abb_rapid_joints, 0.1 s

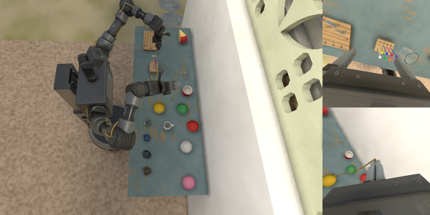R joints 146 34 -95 106 -65 1 -87, 567 -143 1352, 82 33 -47, 57 -35 74, 3. L joints 133 44 -124 100 -84 29 138, 505 382 1046, 0 0 -100, 0 -100 0, 110. Torso joints 658. Base. Camera 364 -639 2248, 10 37 -92, 99 -9 7
T_ROB_R: MoveAbsJ [145.7,34.2,-95.1,106.0,-65.4,0.9,-87.2], vmax, fine, tool0;
T_ROB_R: g_MoveTo 2.9;
T_ROB_L: MoveAbsJ [133.2,43.8,-123.8,99.7,-83.8,29.0,138.4], vmax, fine, tool0;
T_ROB_L: g_MoveTo 110.0;
Set_torso [657.8];
Set_base [0.0,0.0,0.0];

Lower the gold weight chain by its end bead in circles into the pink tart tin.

T_ROB_R: MoveAbsJ [145.8,34.1,-95.0,106.0,-65.4,0.4,-87.5], vmax, fine, tool0;
T_ROB_R: g_MoveTo 3.5;
